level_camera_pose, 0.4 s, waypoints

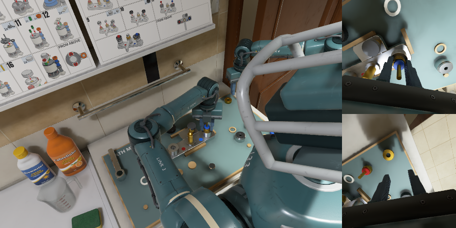R 231 720 811, 0 100 0, 96 0 27, 42. L 76 751 638, 0 100 0, 99 0 -14, 27. Base. Camera 1661, -7 72 69, 100 9 0
R558680453500600500596500527042 L519688410500600500599500486027 B500500500

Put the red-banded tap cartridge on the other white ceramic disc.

L519688410500600500599500485050
